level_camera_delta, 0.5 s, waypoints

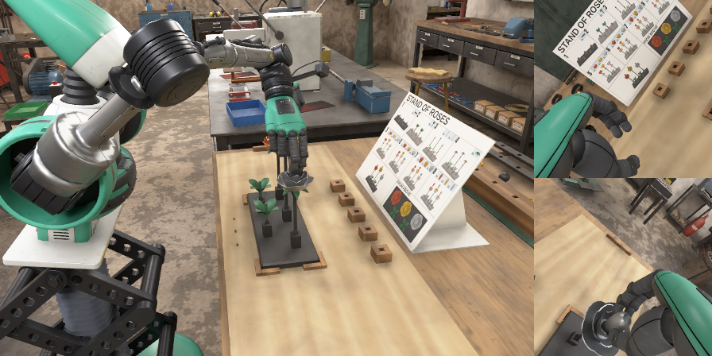R 42 358 798, 0 100 0, 19 0 -98, 16, tips 14 31 124, 24 61 125, 6 62 124, -10 43 56, -22 42 51. L 41 382 1229, 0 100 0, -96 0 29, 30, tips 15 -24 124, 23 -69 125, 6 -69 125, -10 -40 66, -21 -39 60. Base. Camera 598, -2 44 90, 100 4 0

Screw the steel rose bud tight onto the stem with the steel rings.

R501501500500556500485t503517495i498491497m500492497r500500499l500500500 L500500499500500500501t500500500i500501499m500500500r500500500l500500500 B500500500
